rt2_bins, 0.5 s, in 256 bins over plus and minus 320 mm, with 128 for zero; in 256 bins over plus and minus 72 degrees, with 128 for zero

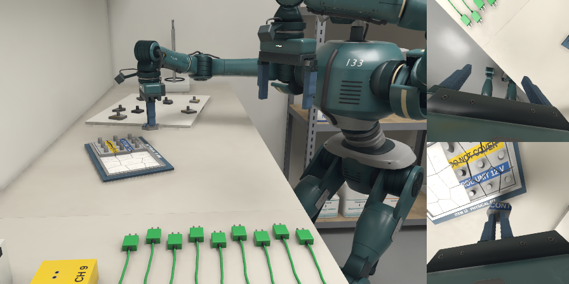R 527 -353 82, -1 0 -100, -33 -94 1, 11. L 481 129 226, 0 0 -100, 0 -100 0, 110. Base. Camera 1087 655 391, -59 -74 -31, -78 62 0

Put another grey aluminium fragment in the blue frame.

0 154 153 122 128 128 165 255 128 128 128 128 128 128 0 128 128 128
